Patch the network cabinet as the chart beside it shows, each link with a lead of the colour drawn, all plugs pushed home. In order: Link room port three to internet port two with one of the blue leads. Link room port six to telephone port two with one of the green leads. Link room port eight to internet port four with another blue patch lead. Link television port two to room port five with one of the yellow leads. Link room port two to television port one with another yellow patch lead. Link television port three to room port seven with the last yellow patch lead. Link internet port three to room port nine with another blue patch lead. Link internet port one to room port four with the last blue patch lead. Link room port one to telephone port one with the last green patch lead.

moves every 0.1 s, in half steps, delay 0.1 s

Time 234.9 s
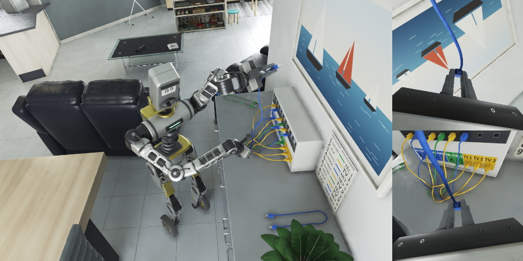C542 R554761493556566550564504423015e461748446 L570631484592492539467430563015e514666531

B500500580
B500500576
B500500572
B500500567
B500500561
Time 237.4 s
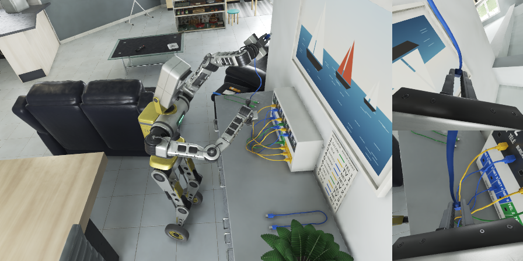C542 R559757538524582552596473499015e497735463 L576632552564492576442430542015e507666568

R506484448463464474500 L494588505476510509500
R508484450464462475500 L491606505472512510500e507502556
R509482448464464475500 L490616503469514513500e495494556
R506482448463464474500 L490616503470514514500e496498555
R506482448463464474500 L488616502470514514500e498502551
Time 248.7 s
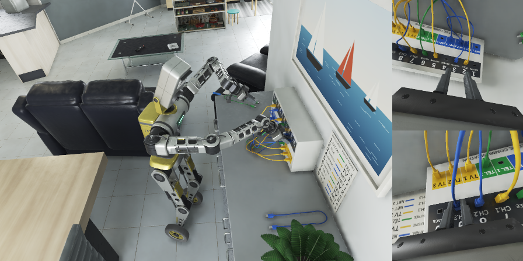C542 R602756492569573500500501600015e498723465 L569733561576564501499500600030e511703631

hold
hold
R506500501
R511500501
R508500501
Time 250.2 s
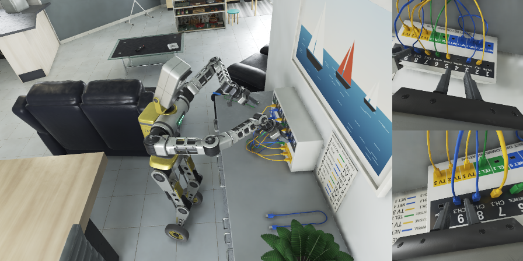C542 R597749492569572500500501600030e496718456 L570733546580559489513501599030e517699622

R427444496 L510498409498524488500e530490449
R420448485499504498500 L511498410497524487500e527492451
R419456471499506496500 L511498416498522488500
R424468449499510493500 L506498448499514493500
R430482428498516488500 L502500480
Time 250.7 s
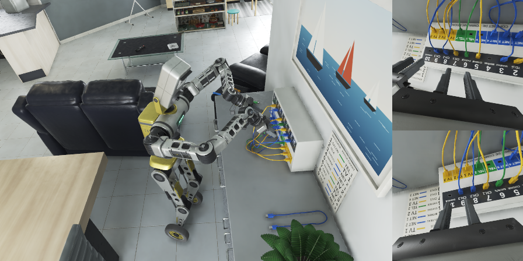C542 R577736488571570497503501600030e487713437 L573732523582551472533500594030e524697610

R435488419499518486500 L499498498499502498500
R436492416499520486500
R437496412499520486500
R437498412499520486500e435508437
R437496412499520486500e430508441
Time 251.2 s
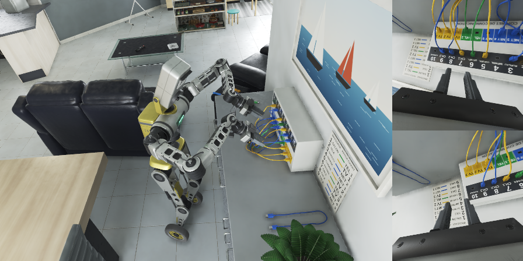C542 R560733466579560484520501598030e472715418 L573732522582550470534500594030e524697610

R440494415497520484500e426506445
R447496427497516487500
R460498445498512491500
R479500468499508496500
hold
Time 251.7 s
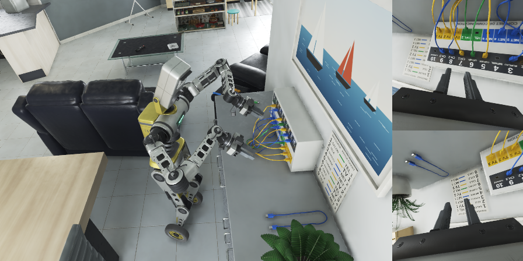C542 R546732448582550471533500594030e457717408 L573732522582550470534500594030e524697610

R500500500
hold
L500500500
B500500496
B500500488
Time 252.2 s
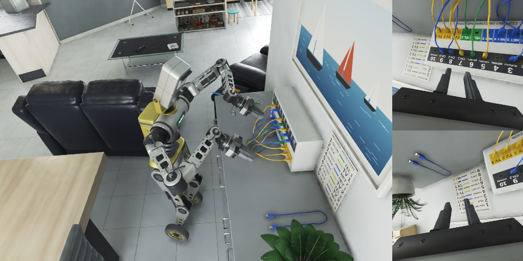C542 R546732447581550470535500594030e456717408 L573732522581550470535500594030e524697610

B500500479
R499500498 B500500471
R499500498 L500500497 B500500463
R499500498 B500500455
B500500448
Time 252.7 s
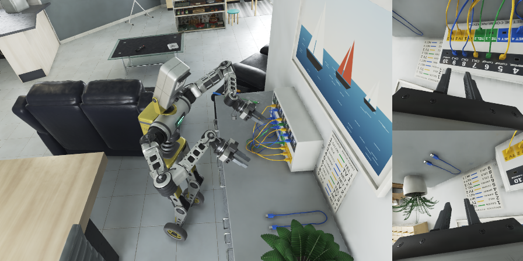C542 R535732434577550461545500589030e442717406 L571732505577550461545500589030e533697598

R499500498 L499500498 B500500441
R499500498 B500500435
B500500430
R499500498 L499500498 B500500426
B500500422
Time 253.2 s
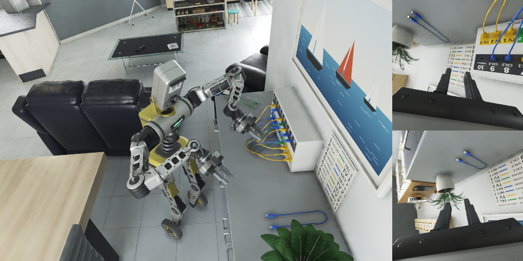C542 R508732411566550443566500576030e411717407 L560732471566550443566500576030e546697571

B500500419
B500500418
B500500417
B500500416
B500500416
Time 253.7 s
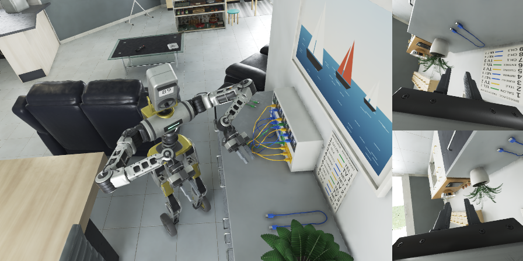C542 R468732394545550426585500552030e374717419 L536732435545550426585500552030e553697534

B500500418
B500500421
B500500425
B500500429
B500500434
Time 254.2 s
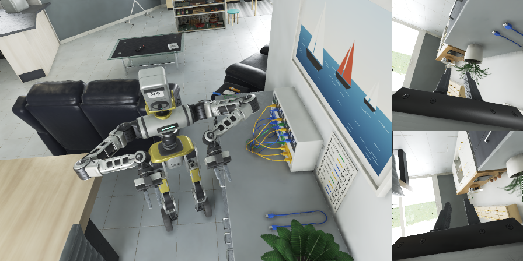C542 R427732389522550416597500526030e344717440 L504732409522550416597500526030e549697499

B500500439
B500500446
L501500502 B500500453
R503500500 B500500460
B500500468
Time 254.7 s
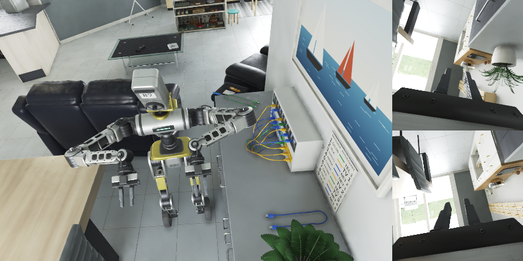C542 R400732392506550413600500507030e328717458 L479732397506550413600500506030e540697477

L503500500 B500500476
B500500485
R502500499 L503500500
hold
hold
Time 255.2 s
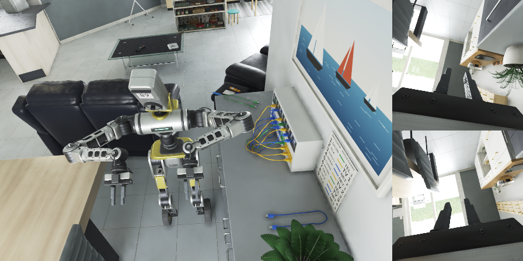C542 R393732394501550413600500502030e325717463 L473732395501550413600500502030e538697472

hold
R500500500
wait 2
B503500500
B513500500
B528500500
B543500501
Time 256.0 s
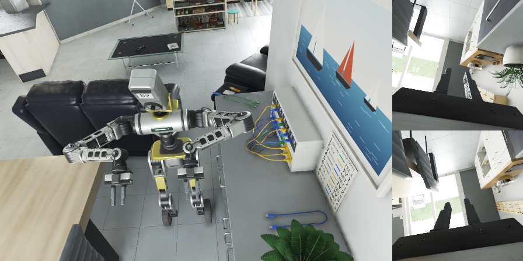C542 R394731391501549413600500502030e325717458 L473731393501549413600500501030e538697467

B553500501
B558500501
B556500500
B549500501
B538500501
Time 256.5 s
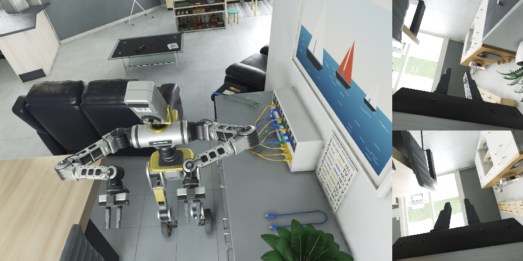C542 R395732362501550413600500502030e326717429 L474732363502550413600500502030e539697439

B524500500
hold
hold
hold
hold
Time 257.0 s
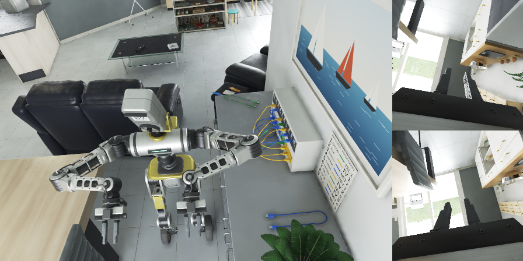C542 R395732354502550413600500502030e326717423 L474732356502550413600500502030e539697433

hold
hold
hold
L522502511502510499508
L545506523503522497500
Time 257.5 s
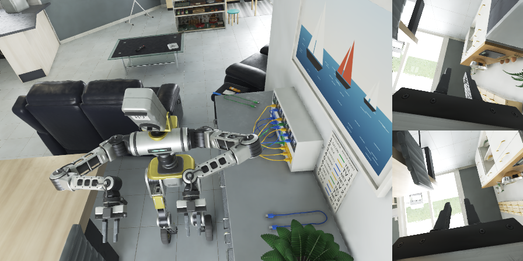C542 R395732354502550413600500502030e326717423 L475732356501550413600500501030e541698435

L571506535505534496500
L581508542506540495500
L584510545508542494500
L583508543508542494500
L584508542506540495500
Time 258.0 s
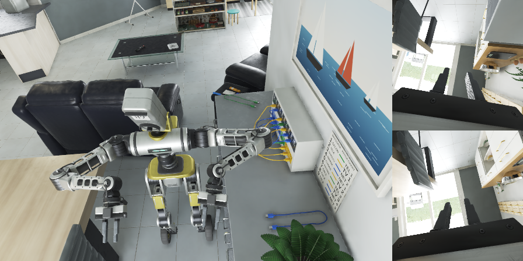C542 R395732354502550413600500502030e326717423 L494734366476555420595497469038e559713463

L584508542505540493500
L585510546505542493500
L586510548506544492500
L586510548508546494500
L585508549508546494500
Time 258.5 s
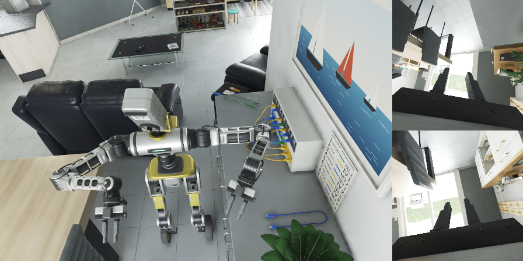C542 R395732354502550413600500502030e326717423 L518736378451560437577495436038e562725479

L586508551505544493500
L589510551505544493500
L586516548508544494500
L581524545508542494500
L573536541506536492500
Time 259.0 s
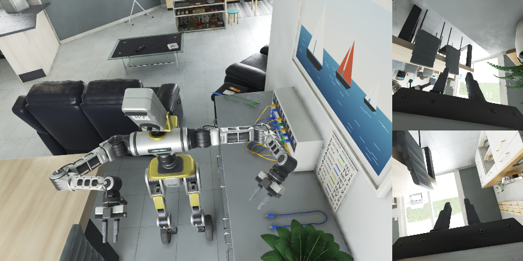C542 R395732354502550413600500502030e326717423 L541739391434565463546496411038e562724478

L565548537505532493500
L553558529506526495500
L545566523505520496500
L534570519503516495500
L530570517502514496500
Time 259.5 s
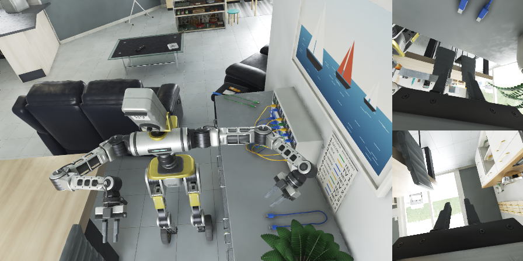C542 R395732354502550413600500502030e326717423 L556753399430569482523498403038e562722472

Re501500502 L527570514503512497500e497492477
L526572512503512497500e496494473
L525570511500512497500e496502470
L524572514502512499500e495512468
L520562512502510499500
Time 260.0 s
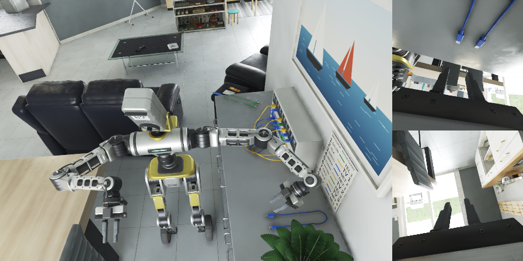C542 R395732354502550413600500502030e326718423 L563772403430570491511499401038e561723465

L516550510502508499500
L509530505
hold
hold
hold
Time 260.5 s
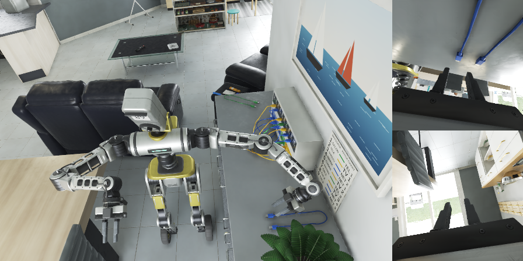C542 R395732354502550413600500502030e326718423 L566781404430571495507500400038e560724460

L488524502500502500500
L477548501500504503500
L480550501
L489540499
L496530501
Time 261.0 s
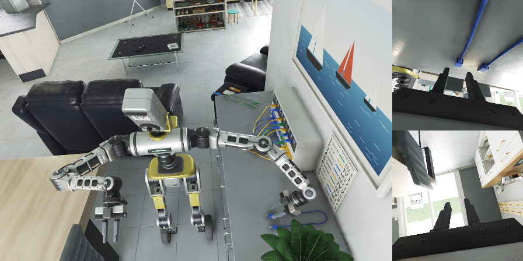C542 R395732354502550413600500502030e326718423 L563790404429570496505500400038e559727459

L500524500
L500514500
L500506500
hold
L500500500500500500462
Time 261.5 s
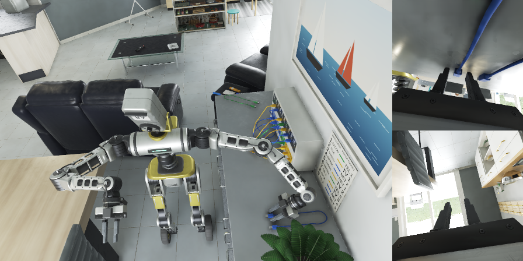C542 R395732354502550413600500502030e326718423 L562794405429570496505500400038e559728458

L500500500
hold
hold
hold
hold
R500500500500500500525 L504478499499498498500
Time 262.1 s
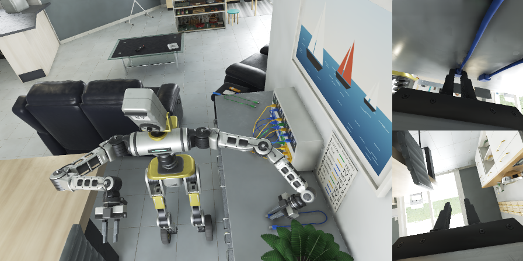C542 R395732354502550413600500502030e326718423 L562794405429570496505500400015e559728458

L510452500496498498500
L513426500495496497500
L512412495493492495500
L507402489490486490500
L499396480486480486500
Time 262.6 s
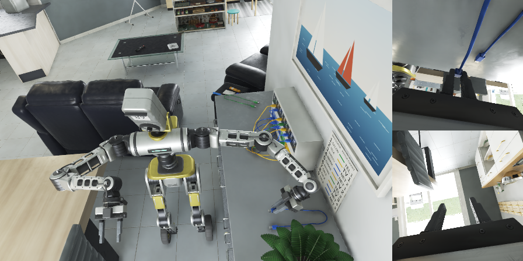C542 R395732354502550413600500502055e326718423 L565775403433573488511494401015e561724469

L489392471479472481500
L482390463475468476500
L480388460471464475500
L478388458471464475500
L480388460471464475500
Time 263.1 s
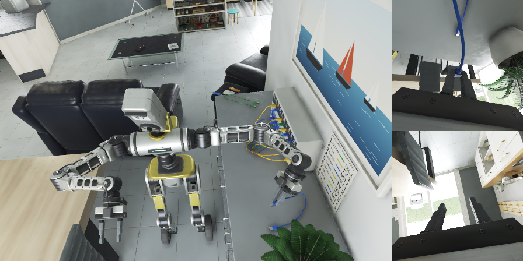C542 R395732354502550413600500502055e326718423 L561745394458578453535466413015e562726484

L480386460471464475500
L478386458470462473500
L478388458470462473500
L478388458469462471500
L477390457469460471500
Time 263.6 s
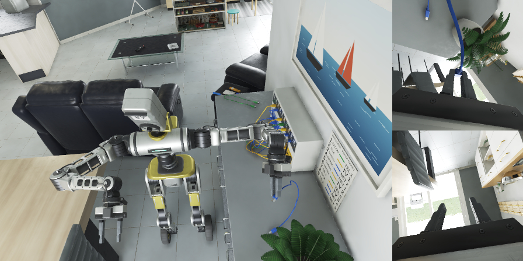C542 R395732354502550413600500502055e326718423 L555715383499566425548435441015e562723480

L476392455470460470500
R503502500502500499500 L476394458469458469500
R517508504509506492500 L476394458467458470500e484444430
R535516510519514482500 L475392461465458470500
R555524517528522471500 L477390462466458468500
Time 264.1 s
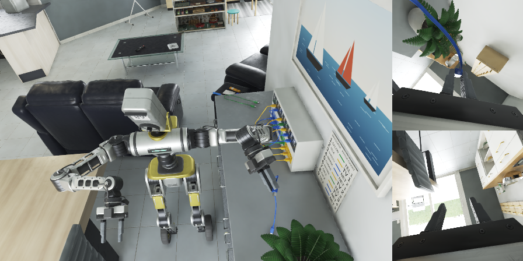C542 R398734355501555417600494497055e330717420 L548686372544537418541411482015e559710462

R565532519534526466500 L474394462467458470500
R572534521538528464500 L472392463467458470500
R573532523538528464500e566504464 L470394467467460470500e440438428
R573530523538528464500 L474408475471466472500
R573528523538528464500 L475426482479474478500
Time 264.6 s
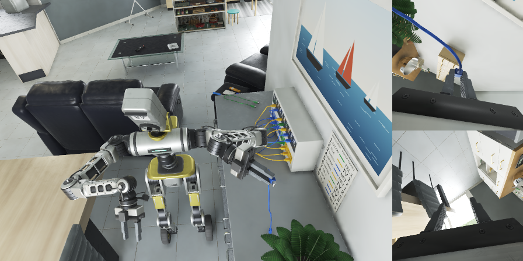C542 R417742360504579439589469466055e347719409 L541658363576499435516403520015e545694442

R574530524539528463500 L467450486488486489500
R576528523538528464500 L453466487
R574528524538528464500 L445472491499498498500
R576528523538526464500e544528490 L444474492
R576526523538526464500e540526492 L444474489
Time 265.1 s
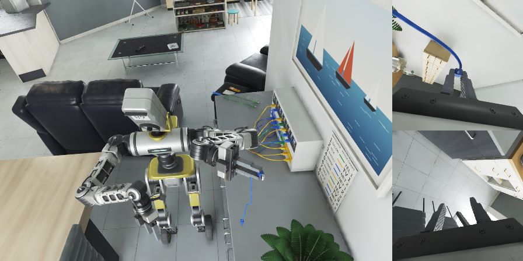C542 R437749367521592467563461432055e362726404 L529648360580491441509404526015e533687434

R577524522536528462500 L444474489
R577524522536528462500 L445474491
R577522522538528464500 L445472491e453472487
R577522522538528464500 L444472489
R577522522538528464500 L444474489
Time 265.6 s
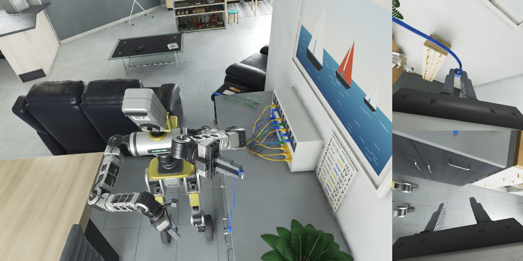C542 R458756372546588490530474408055e372736404 L514641357580491441509404526015e520680429

R578522519536528462500 L444474489500502500500
R576518517535528464500 L445472491
R565514516530524470500 L445472491
R549510512524518475500 L448476491
R526506507514510486500 L466486494
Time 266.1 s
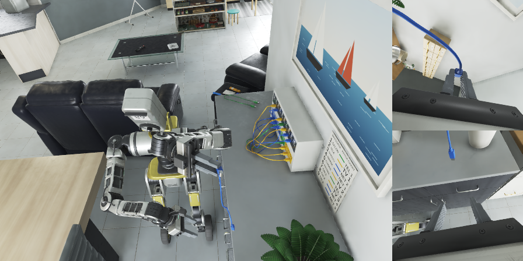C542 R476760377569572501503498400055e379749407 L499634355580491440509404526015e504676426

L487494497
R503500500
hold
hold
hold
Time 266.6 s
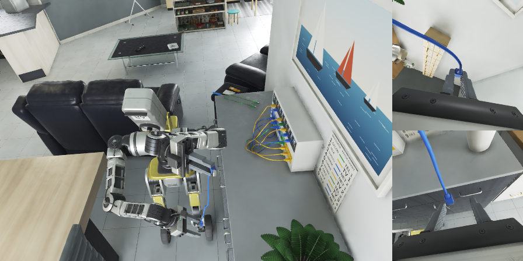C542 R477760377571571502502500400055e380750407 L498633354580491440509404526015e502675426

hold
hold
hold
hold
hold
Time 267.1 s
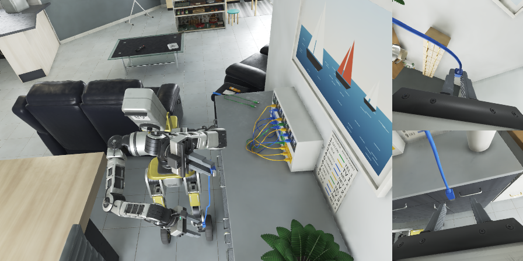C542 R477760377571571502502500400055e380750407 L498633354580491440509404526015e503675426

hold
hold
hold
hold
hold
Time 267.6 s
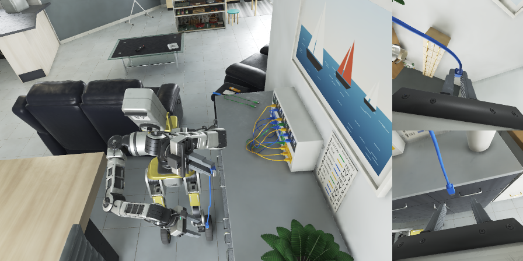C542 R477760377571571501502500400055e380750407 L498633354580491440509404526015e503675426

hold
hold
hold
hold
hold
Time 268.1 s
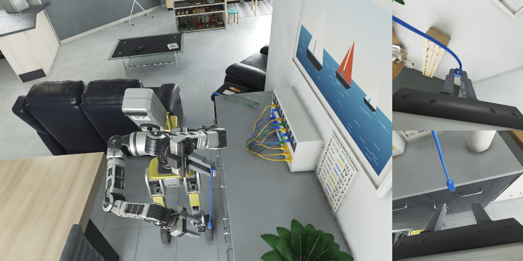C542 R477760377571571501502500400055e380750407 L498633354580491440509404526015e503675426

hold
hold
hold
hold
hold
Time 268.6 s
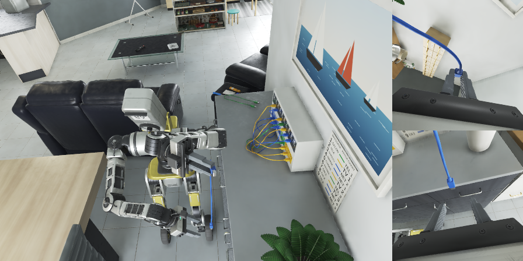C542 R477760377571571501502500400055e380750407 L498633354580491440509404526015e503675426

hold
hold
hold
hold
hold
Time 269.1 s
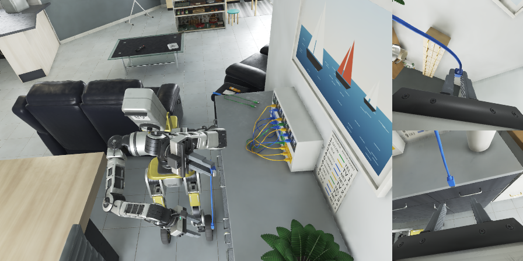C542 R477760377571571501502500400055e380750407 L498633354580491440509404526015e503675426

hold
hold
hold
hold
hold
